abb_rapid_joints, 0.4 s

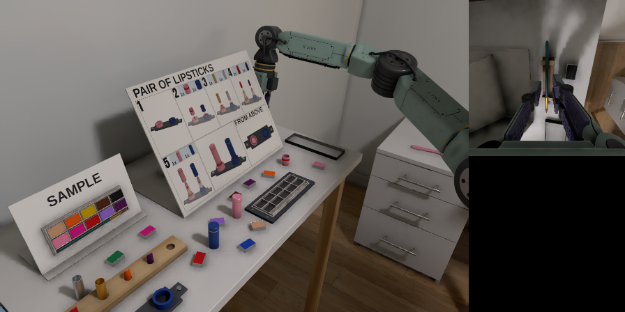R joints 40 108 -98 52 -62 93 11, 869 -114 46, 0 17 -98, 1 -98 -17, 20. Torso joints 574. Base. Camera 273 775 529, 52 -68 -51, -78 -62 2
MoveAbsJ [40.1,107.6,-97.9,52.0,-61.5,92.8,11.3], vmax, fine, tool0;
g_MoveTo 19.9;
Set_torso [574.0];
Set_base [0.0,0.0,0.0];

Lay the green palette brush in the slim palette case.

MoveAbsJ [40.7,107.6,-100.2,54.2,-60.1,90.2,11.7], vmax, fine, tool0;
g_MoveTo 13.9;
Set_base [0.0,-0.1,0.0];
